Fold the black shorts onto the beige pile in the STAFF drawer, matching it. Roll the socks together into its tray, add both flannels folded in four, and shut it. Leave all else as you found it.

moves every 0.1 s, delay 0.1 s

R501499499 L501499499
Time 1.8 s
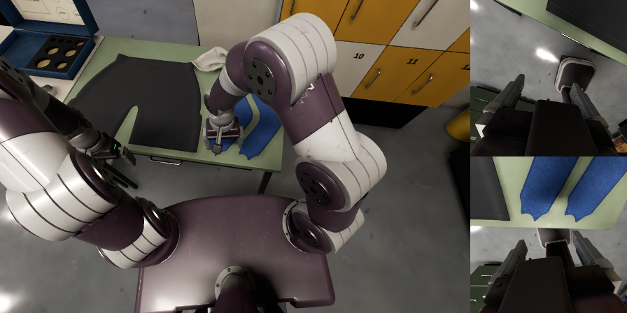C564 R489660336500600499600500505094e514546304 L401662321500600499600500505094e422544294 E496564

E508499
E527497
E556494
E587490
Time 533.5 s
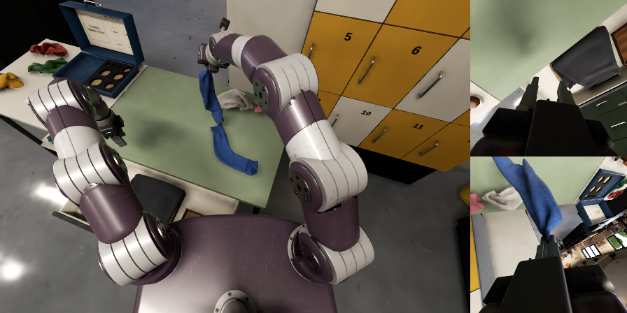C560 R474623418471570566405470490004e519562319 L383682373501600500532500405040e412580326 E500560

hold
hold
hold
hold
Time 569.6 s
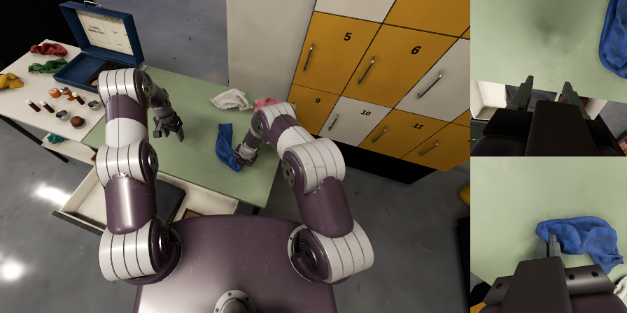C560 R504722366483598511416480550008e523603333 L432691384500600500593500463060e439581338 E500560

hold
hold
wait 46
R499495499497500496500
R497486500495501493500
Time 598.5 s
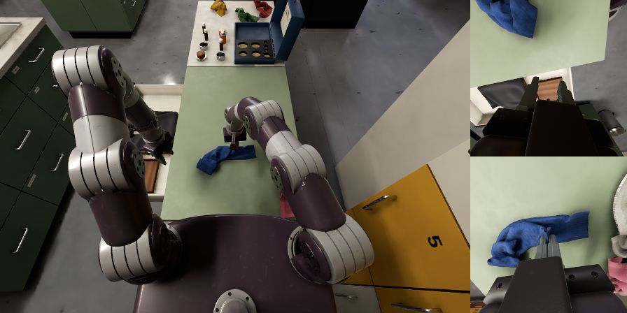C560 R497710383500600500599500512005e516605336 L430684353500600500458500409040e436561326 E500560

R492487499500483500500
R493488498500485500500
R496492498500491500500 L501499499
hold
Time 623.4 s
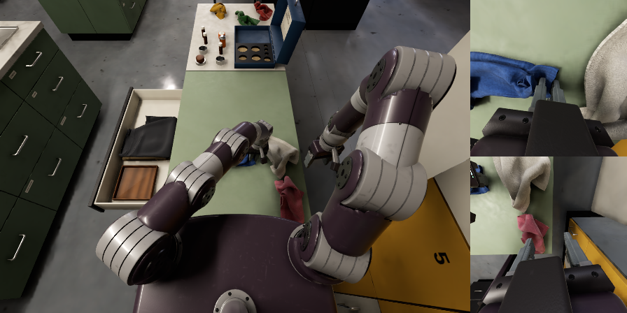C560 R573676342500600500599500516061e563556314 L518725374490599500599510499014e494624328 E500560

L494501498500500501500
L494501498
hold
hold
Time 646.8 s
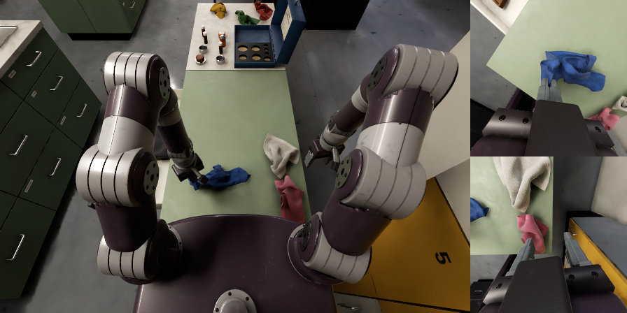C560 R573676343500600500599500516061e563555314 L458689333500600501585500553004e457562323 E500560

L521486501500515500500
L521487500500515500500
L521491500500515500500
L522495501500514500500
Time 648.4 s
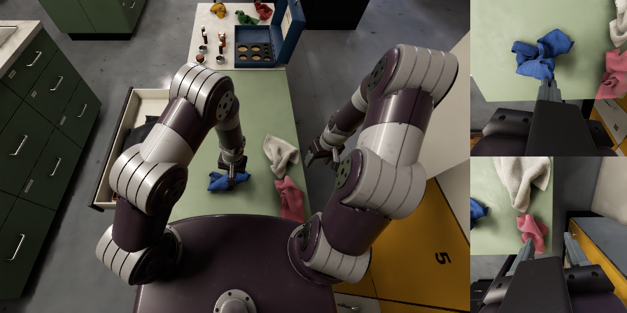C560 R573676343500600500599500516061e563555314 L496690336499600500596501473004e484565317 E500560

L519523503500511499500
L518521502500510500500
L510512501501506500500
L502503500501502499500
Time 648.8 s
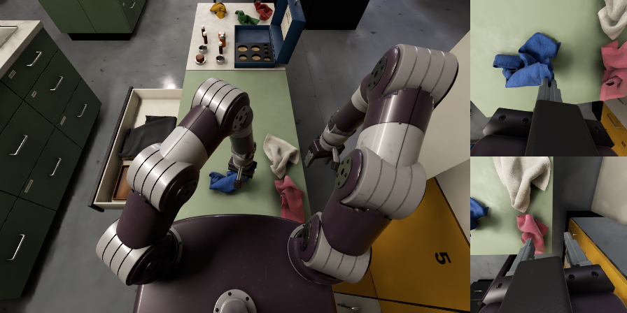C560 R573676343500600500599500516061e563555314 L505700337499600500590501457004e491575319 E500560

hold
hold
hold
hold
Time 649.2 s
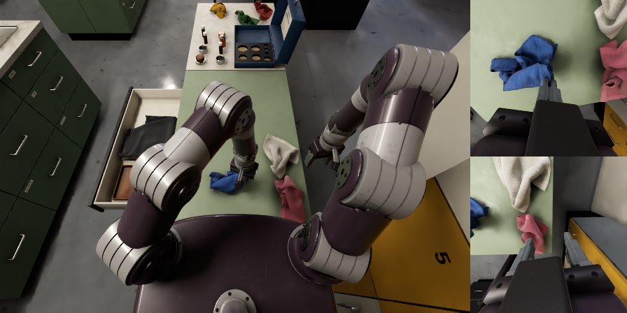C560 R573676343500600500599500516061e563555314 L505701338500600500590500456004e492576320 E500560

hold
hold
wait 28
L498500503500494500500
L497501507500487500500
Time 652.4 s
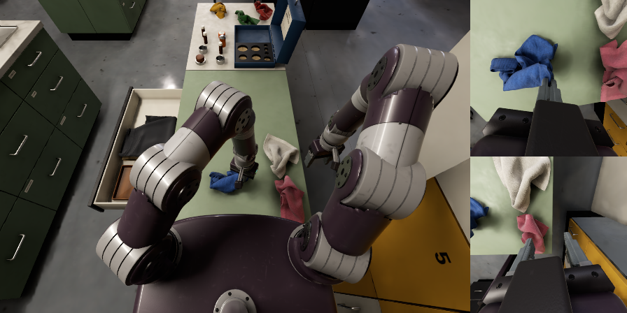C560 R573676343500600500599500516061e563555314 L505701338500600500590500457004e492576320 E500560

L496501508500484500500
L496501509500484500500
L497501508500485500500
L497501508500485499500
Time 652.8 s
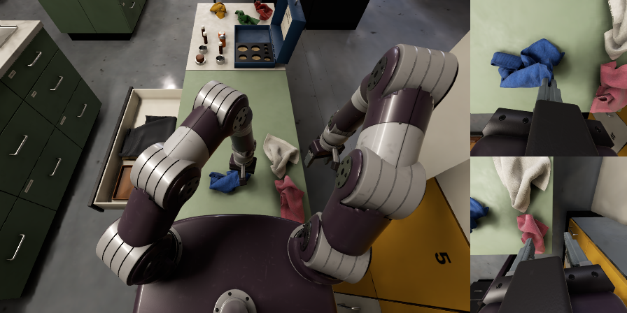C560 R573676343500600500599500516061e563555314 L504702342499600500598501480004e490578322 E500560

L496501508501484499500
L496501508501484500500
L496502507500485500500
L495503507500485500500
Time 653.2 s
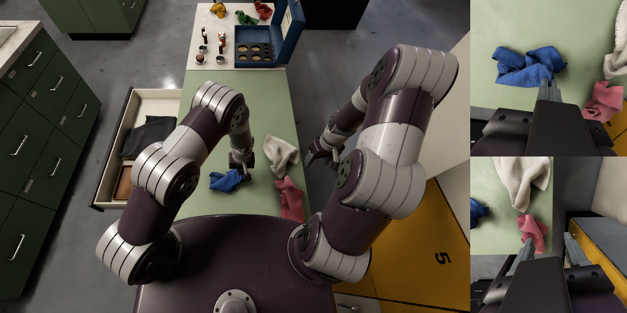C560 R573676343500600500599500516061e563555314 L503703346500600500600500503004e489579323 E500560

L494504507500485500500
L495504507500486500500
L495504507501486500500
L495504507501485500500
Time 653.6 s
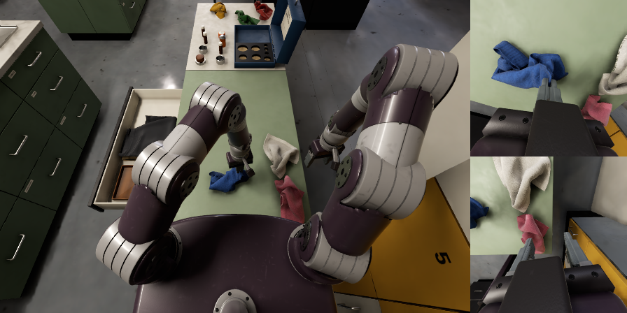C560 R573676342500600500599500516061e563555314 L501705349499600500597501526004e487582326 E500560

L495504507500485499500
L495505507500485499500
L496508507500485500500
L498511507501485500500
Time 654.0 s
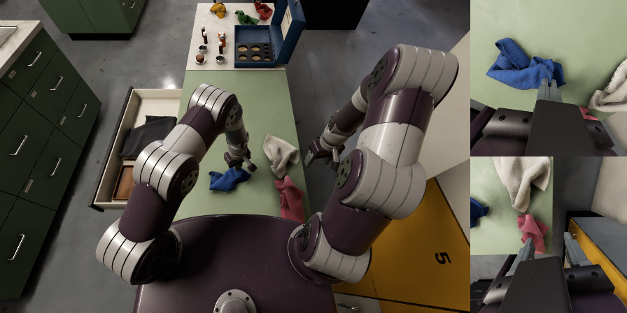C560 R573676342500600500599500516061e563555314 L499708353500600500588500547004e486585328 E500560

L499513507501484500500
L499512507500485499500
L499506504500491499500
hold
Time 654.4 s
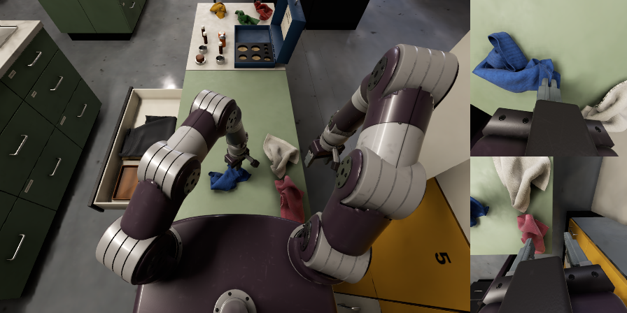C560 R573676342500600500599500516061e563555314 L499713356500600500576500565004e485591330 E500560

hold
hold
L499500499
L500501499501500499500
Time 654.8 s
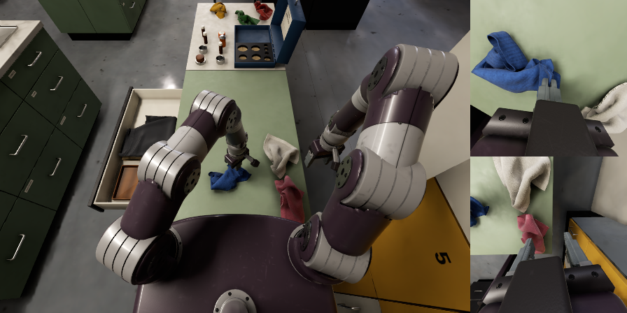C560 R573676342500600500599500516061e563555314 L499713356500600500575500566004e485591330 E500560

L502506500505500494500
L503512502509500489500
L501511503510500489500
L497509501510500490500
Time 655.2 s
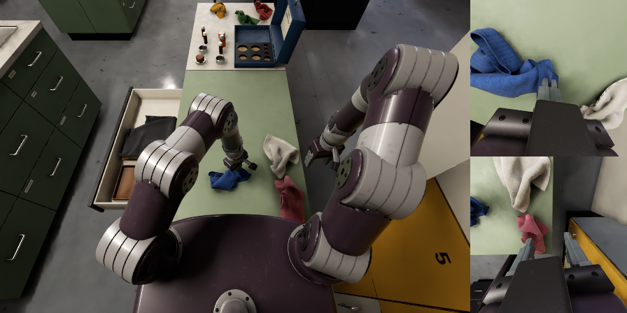C560 R573676342500600500599500516061e563555314 L500717357510599508574487566004e484593330 E500560

L496508498510500490500
L495506495510500489500
Re500501502 L495505493510500488512e471526458
L498503494509500489500e481515476
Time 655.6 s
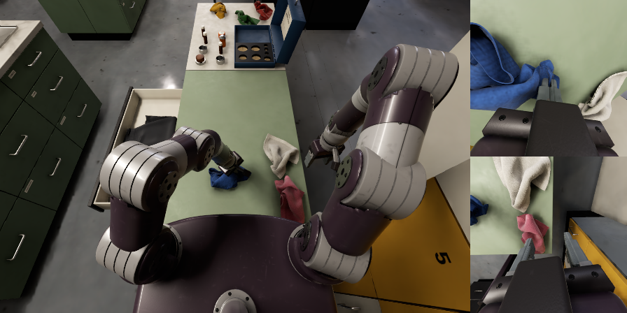C560 R573676343500600500599500516061e563555314 L499720357525594523571466562005e472603315 E500560

L500500499508500491504e491505493
L497496499504500496500
Re500500500 L494492495500500501510e500487505
Re500500498 L491482491496500505500e505471511
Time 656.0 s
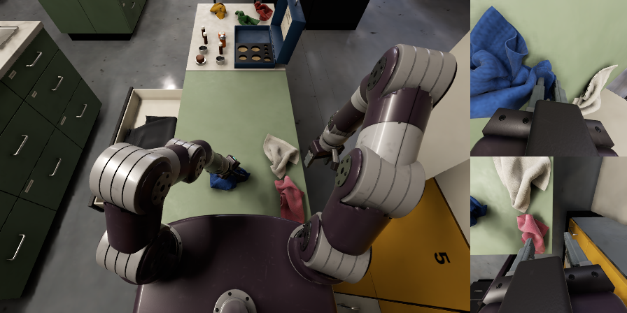C560 R573676343500600500599500516061e563556315 L498720356534589530567454559030e467606309 E500560

L488471488492500508507
L481471486490496509500
L472479484490490508506
L468484484490487507500
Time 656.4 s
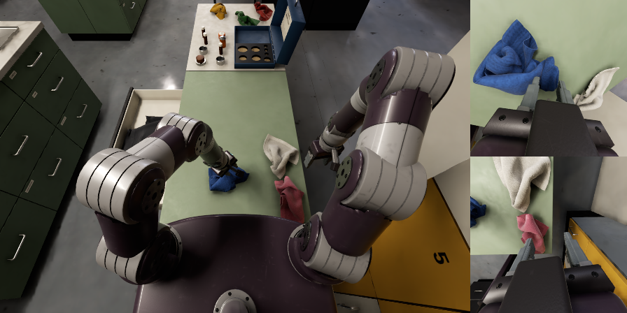C560 R573677343500600500599500516061e563556315 L491709352523595522568469566043e469591314 E500560

L466486484489487506507
L466486484489487506500
L467486484489487507503
L466489488491487506500
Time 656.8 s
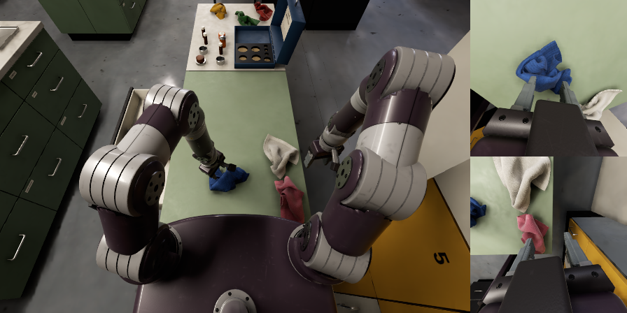C560 R573677343500600500599500516061e563556315 L477702346510599511555485582053e467578322 E500560

L465492493494488504504
L464493496496488503500
L464493497497488503500
L475495497498492502500
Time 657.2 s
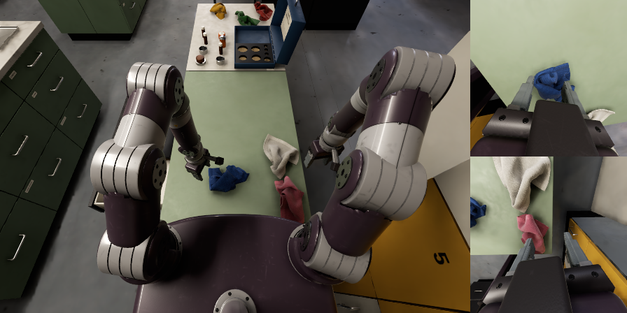C560 R573677342500600500599500516061e563556314 L462698344504600504540495592057e460571329 E500560

hold
L499500498
L500500498
hold
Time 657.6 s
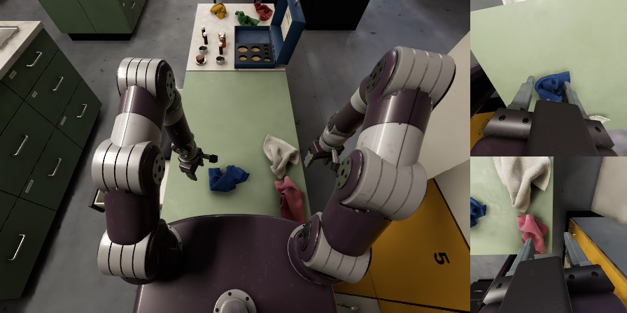C560 R573677342500600500599500516061e563556314 L458697344502600503535497594057e456570331 E500560

hold
L499500498e501500499
L499500498499500501500e500501498
Le501500499
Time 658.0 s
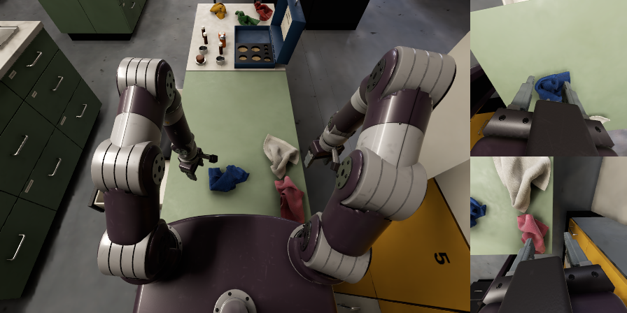C560 R573676342500600500599500516061e563556314 L458697343502600502535497594057e456570331 E500560

hold
Le499501494
Le499502492
Le498503488
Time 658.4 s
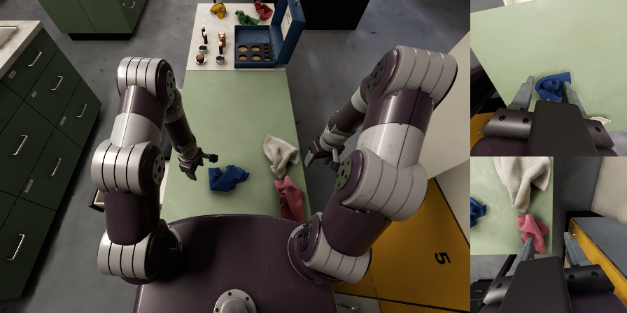C560 R573676342500600500599500516061e563556314 L458696344502600502535497594057e456569330 E500560

L499499499
L492498498500498500503
L479495498499493501500
L475494498498492502500e481495505
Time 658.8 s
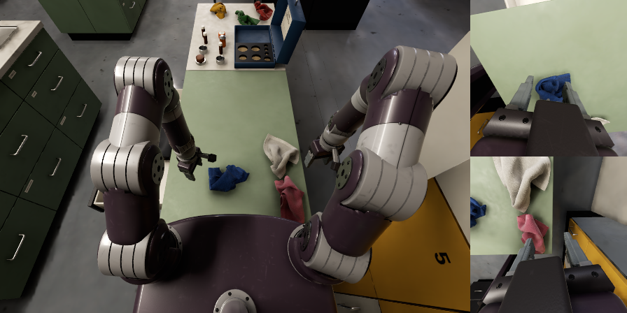C560 R573676342500600500599500516061e563556314 L455696344501600502533498594060e455569330 E500560

L485498498
L493500499499498501500
Le500503491
Le501502490
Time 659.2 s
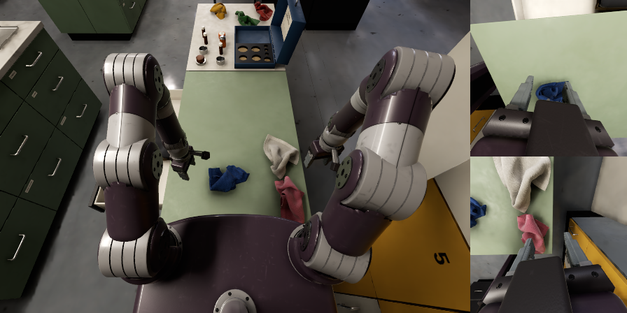C560 R573677342500600500599500516061e564556314 L451695344500600500527500596060e450568332 E500560

Le501502490
Le501502490
Le501502490
Le501502490
Le501502490
Le501502490
Le501502490
L501500499
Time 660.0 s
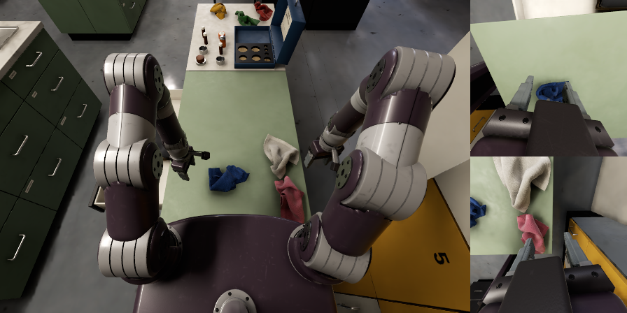C560 R573677342500600500599500516061e563556314 L451695344500600500527500596060e450568332 E500560

Le502503491
Le501502490
Le501502490
Le501502490
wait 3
B492500500
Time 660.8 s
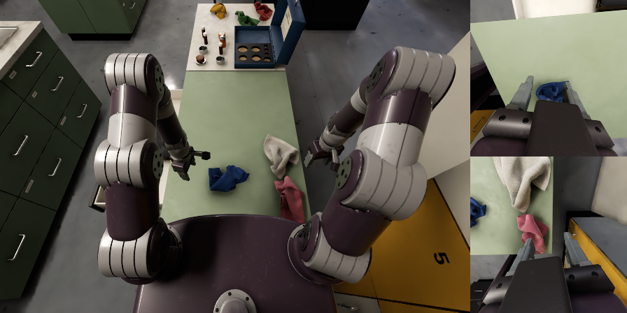C560 R573677342500600500599500516061e563556314 L451696344500600500527500596060e451569332 E500560

B477500500
B463500501
B458500501
B463499500
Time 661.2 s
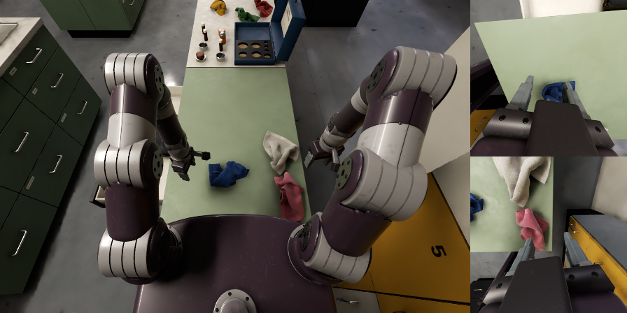C561 R573677340500600499599500516061e563556311 L451696342500600499527500596060e450568329 E500560

B475499500
hold
hold
hold
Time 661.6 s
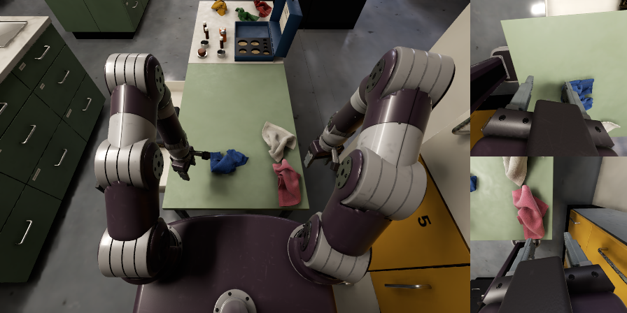C560 R573676344500600501599500516061e563556318 L451695346500600501527499596060e450569336 E500560

hold
hold
hold
hold
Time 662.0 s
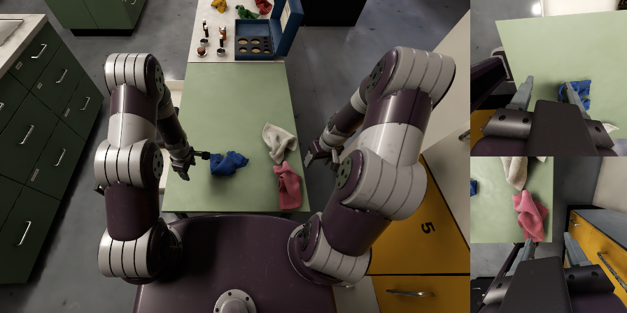C560 R573677342500600500599500516061e563556313 L451696343500600500527500596060e451568331 E500560

hold
hold
hold
R489503503500497500496 L502500502501505498493
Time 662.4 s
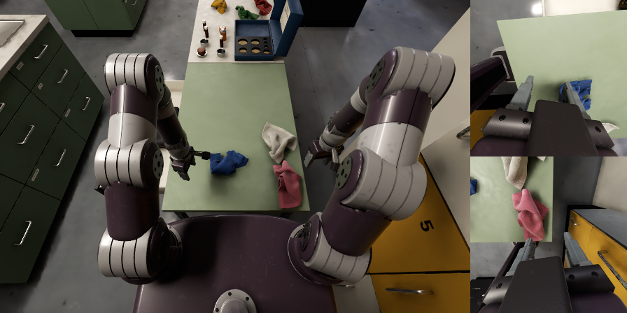C560 R573677343500600500599500516061e563556314 L451696344500600500527500596060e450569332 E500560

R479507508500494500500 L504502506503510496500
R474509512500493500496 L505504508504513494494
R470510513500492500500 L506504509504515493500
R468511514501492500497 L506504509504516494493
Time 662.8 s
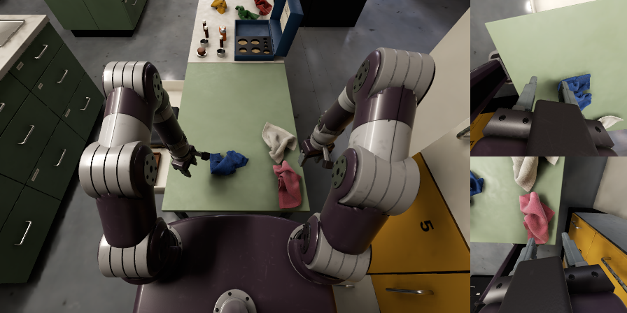C560 R566680346500600499597500523053e559559318 L452697347505600503539495592047e449571328 E500560

R467512515501492500500 L506504510504516494500
R467512516500491501497 L507504510504516494494
R467512516500491501500 L507504510505516494500
R468512515501491500497 L506504509505516494493
